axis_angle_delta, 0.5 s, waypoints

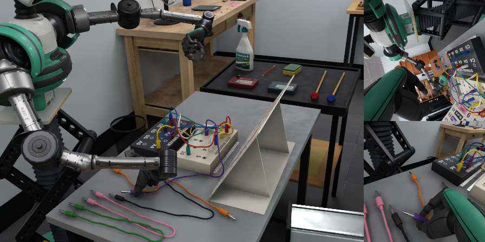R 362 -290 815, -49 -3 -87, -8 100 1, 0, tips 16 36 125, 16 59 127, 6 44 64, -10 41 57, -21 41 52. L 562 202 1074, 26 -86 -43, 95 30 -1, 8, tips 15 -30 124, 15 -63 125, 6 -43 74, -10 -40 66, -22 -39 59. Base. Camera 580 -1249 1550, -6 89 -46, 100 3 -7

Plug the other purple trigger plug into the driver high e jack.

right position: 0.3 -0.1 -0.5; rotation: -0.10 1.00 0.00 18.2; gripper: 0.0; thumb: 0.1 1.6 -0.6; index: 0.2 -1.9 -0.7; middle: 0.0 0.1 -0.1; ring: 0.0 0.3 -0.2; little: 0.0 0.1 -0.1
left position: 0.0 0.0 0.0; gripper: 0.9; thumb: 0.0 0.0 0.0; index: 0.0 0.0 0.1; middle: 0.0 0.0 0.0; ring: 0.0 0.0 -0.1; little: 0.1 -0.1 -0.1
base: 0.0 0.0 0.0
